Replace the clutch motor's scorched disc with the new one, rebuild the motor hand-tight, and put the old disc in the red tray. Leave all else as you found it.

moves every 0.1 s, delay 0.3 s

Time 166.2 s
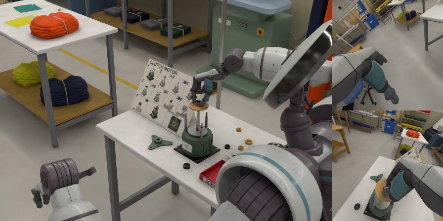C530 R536723663475594477432501574014t522533653i523578655m509556578e672670609 L412730492500600500569500427119t521513652i530370654m506370654e472749398

R500516501
R500519500
R500524500
R500533500
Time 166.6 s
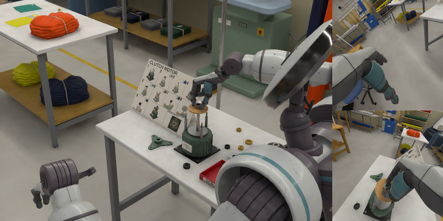C530 R535728663475594476432501574014t522533653i523578655m509556578e672671609 L412730492500600500569500427119t521513652i530370654m506370654e472749398

R499531501
R500529501e498506500
R501528501e496506501
R500528501e497507500
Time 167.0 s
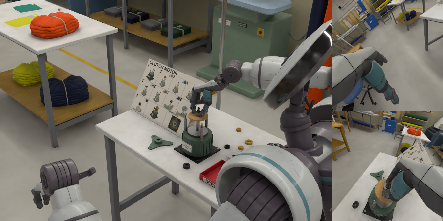C530 R535738663476594476432501573014t522532653i524576655m509556578e671674609 L412730491500600500569500427119t521513652i530370654m506370654e472749397

R500528501e497508500
R500522501
R500517501
R500509501
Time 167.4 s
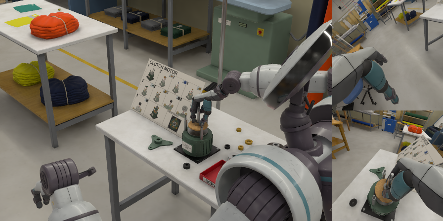C530 R535750663475594476432501573014t522532653i524576655m509556578e670678609 L412730491500600500569500427119t521513652i530370654m506370654e472749398

hold
hold
hold
R500501500t501517496i502487496
